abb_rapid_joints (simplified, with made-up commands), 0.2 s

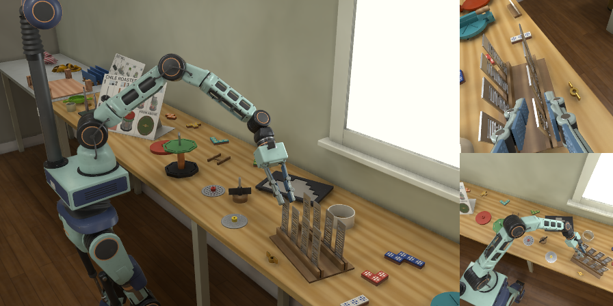R joints 23 51 -24 80 142 -39 96, 446 -551 1024, -17 -68 -71, -97 24 0, 28. Torso joints 427. Base. Camera -503 -1536 1809, 54 73 -42, 80 -60 -2
MoveAbsJ [22.9,50.8,-23.7,80.3,142.0,-39.4,95.7], v10, fine, tool0;
g_MoveTo 28.0;
Set_torso [426.8];
Set_base [0.0,0.0,0.0];

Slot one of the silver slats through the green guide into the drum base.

MoveAbsJ [22.8,52.1,-23.9,80.5,141.6,-38.2,97.0], v80, fine, tool0;
g_MoveTo 27.5;
Set_base [0.1,0.1,0.0];
